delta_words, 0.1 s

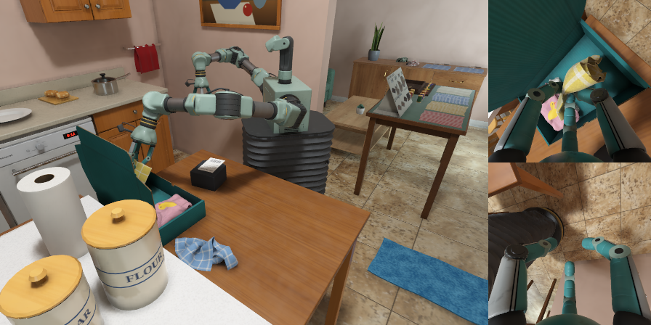R -251 527 1639, 2 98 -18, -13 18 97, 45, tips 0 -31 147, 26 16 147, -26 15 147. L -414 532 923, -34 85 -40, -58 15 80, 0, tips 0 4 146, 8 -10 148, -6 -3 148. Base. Camera 710, -1 50 87, 100 1 0

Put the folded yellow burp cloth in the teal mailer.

R right 0 open 1t500500500i501500500m500500500 L right 9 up 18 away 18 tipaway 9 ccw 7 tipright 1 open 46t500470477i464525464m536520463 B500500500
